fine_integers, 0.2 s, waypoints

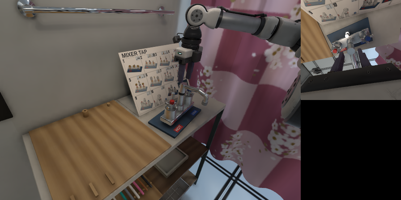R 634 -91 206, 0 0 -100, 16 -99 0, 42. Base. Camera 232 351 451, 70 -49 -53, -54 -84 5
63372,-9100,20575,31268,2504,-14,4203,0,0,0

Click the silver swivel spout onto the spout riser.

63128,-9052,19339,31335,2653,988,4203,-5,-2,0
